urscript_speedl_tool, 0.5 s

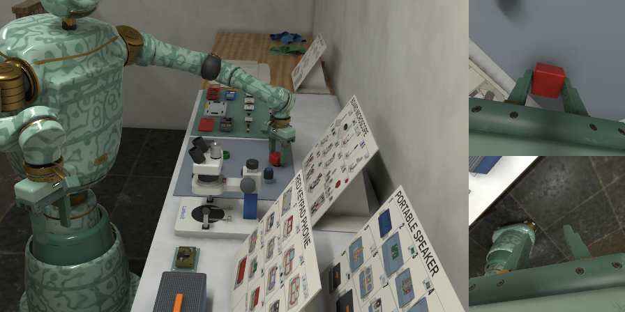R -336 588 844, 0 100 0, -45 0 -89, 53. L 174 795 1604, 0 100 0, -62 0 78, 46. Base. Camera 826, 1 44 90, 100 -3 0

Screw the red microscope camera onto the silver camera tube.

speedl(in_tool([0.000, 0.000, 0.000, 0.00, 0.00, 0.00]), a=5) # right
rq_move(131) # right
speedl(in_tool([0.010, -0.006, -0.031, 0.00, 0.00, -0.04]), a=5) # left
rq_move(178) # left
set_base([0.000, 0.000, 0.000])
